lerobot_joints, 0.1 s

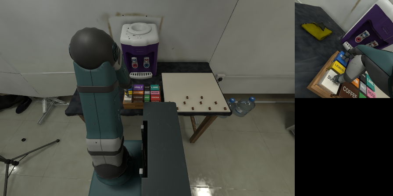R joints 90 22 130 -10 0, 72 -479 872, 0 -2 -100, 0 -100 2, 61, tips 15 8 124, 23 84 126, 6 84 125. Torso joints 588. Base. Head -90 52. Camera -60 98 1533, 0 -61 -79, -100 0 0
{"j1.pos": 90.4, "j2.pos": 21.8, "j3.pos": 129.8, "j4.pos": -9.5, "j5.pos": -0.4, "grip.pos": 64, "thumb_x.pos": 14.9, "thumb_y.pos": 7.7, "thumb_z.pos": 124.4, "index_x.pos": 23.4, "index_y.pos": 84.2, "index_z.pos": 125.7, "middle_x.pos": 6.2, "middle_y.pos": 84.3, "middle_z.pos": 125.5, "t1.pos": 588.0, "forward.pos": 0.0, "left.pos": 0.0, "turn_left.pos": 0.0, "pan.pos": -89.9, "tilt.pos": 52.1}

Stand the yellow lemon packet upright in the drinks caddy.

{"j1.pos": 90.4, "j2.pos": 20.7, "j3.pos": 129.8, "j4.pos": -8.4, "j5.pos": -0.4, "grip.pos": 63, "thumb_x.pos": 15.0, "thumb_y.pos": 8.4, "thumb_z.pos": 124.5, "index_x.pos": 23.2, "index_y.pos": 84.7, "index_z.pos": 125.6, "middle_x.pos": 6.1, "middle_y.pos": 84.5, "middle_z.pos": 125.5, "t1.pos": 588.1, "forward.pos": 0.2, "left.pos": 0.0, "turn_left.pos": 0.0, "pan.pos": -89.8, "tilt.pos": 52.1}
